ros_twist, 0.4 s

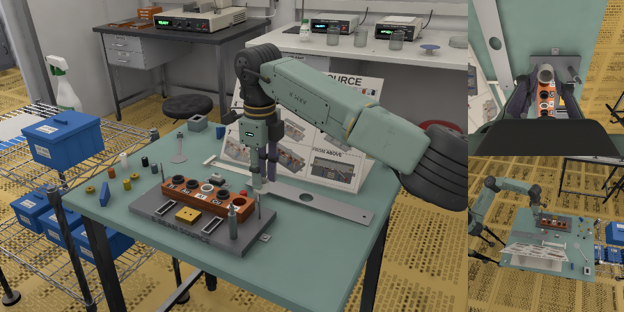R 674 228 144, -1 -1 -100, 0 100 -1, 30. Base. Camera 321 849 595, 49 -72 -49, -84 -54 -5

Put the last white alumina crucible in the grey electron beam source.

twist: {linear: {x: 0.142, y: -0.015, z: -0.078}, angular: {x: 0.00, y: 0.00, z: 0.00}}
gripper: {position: 0.022}
cmd_vel: {linear: {x: 0.000, y: 0.000}, angular: {z: 0.000}}
